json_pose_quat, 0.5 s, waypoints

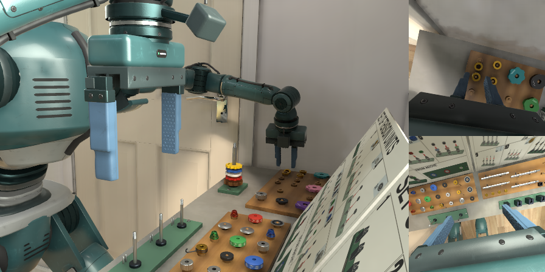R 379 -174 235, 0 0 -100, 0 -100 0, 110. L 403 557 53, -1 32 -95, 100 0 -1, 34. Base. Camera 589 -485 326, -40 90 -19, 91 41 2
{"right": {"position": [0.379, -0.174, 0.235], "rotation": [0.000, -1.000, 0.000, 0.000], "gripper": 0.110}, "left": {"position": [0.403, 0.557, 0.053], "rotation": [0.117, -0.698, -0.698, -0.112], "gripper": 0.034}, "base": [0.000, 0.000, 0.000]}

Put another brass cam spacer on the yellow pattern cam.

{"left": {"position": [0.403, 0.557, 0.027]}}
